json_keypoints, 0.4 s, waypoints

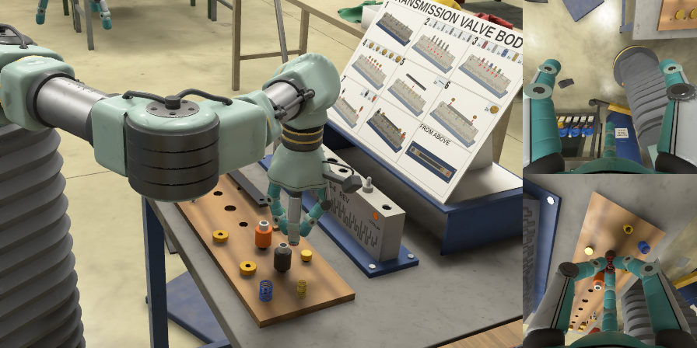R 289 -561 101, 0 0 -100, -86 52 0, 11, tips 0 -13 146, 12 7 146, -12 7 146. L 438 110 281, 0 0 -100, 0 -100 0, 142, tips 0 82 147, 71 -41 147, -71 -41 147. Base. Camera -412 -1007 644, 71 52 -48, 61 -79 4
{"right": {"points": [288.8, -561.1, 220.6, 302.4, -569.2, 100.6, 275.9, -553.3, 100.5], "thumb": [0.0, -13.0, 145.8], "index": [12.0, 6.6, 145.9], "middle": [-11.8, 7.0, 145.5]}, "left": {"points": [438.2, 109.4, 401.1, 438.1, 28.6, 280.9, 438.0, 190.7, 281.3], "thumb": [0.0, 82.0, 146.6], "index": [71.1, -41.1, 146.5], "middle": [-71.1, -41.1, 146.5]}, "base": [0.0, 0.0, 0.000]}

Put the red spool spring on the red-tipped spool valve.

{"right": {"points": [382.1, -509.5, 255.0, 384.8, -519.2, 135.0, 379.3, -499.9, 135.0], "thumb": [0.0, -5.8, 141.9], "index": [2.8, 1.6, 140.9], "middle": [-2.8, 1.5, 139.9]}, "left": {"points": [439.1, 109.4, 400.6, 439.1, 28.4, 280.6, 439.0, 190.5, 280.7]}, "base": [0.0, 0.1, 0.000]}
